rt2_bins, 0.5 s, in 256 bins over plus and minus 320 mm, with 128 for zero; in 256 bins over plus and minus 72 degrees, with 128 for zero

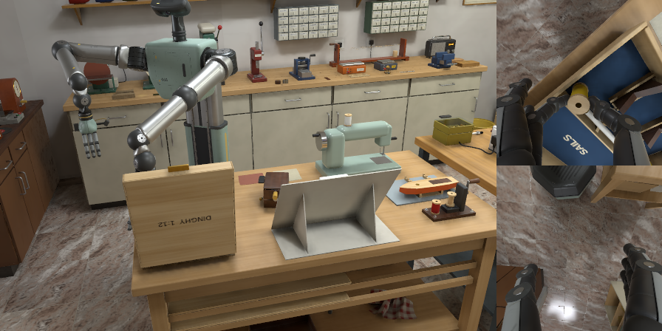R 423 -303 950, 1 1 -100, 71 71 1, 126, tips 0 -75 145, 23 74 147, 0 74 147, -23 74 147. L 716 209 845, 5 -3 -100, -99 16 -6, 23, tips 0 21 145, 23 -77 145, 0 -20 146, -23 -79 145. Base. Camera 1812 1125 1675, -83 -38 -41, -40 92 -4

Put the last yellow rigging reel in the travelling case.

0 128 128 128 128 128 128 0 128 128 128 128 128 128 128 128 128 128 128 128 128 128 126 128 128 128 237 128 128 128 128 128 128 128 128 128 128 128 128 128 128 128
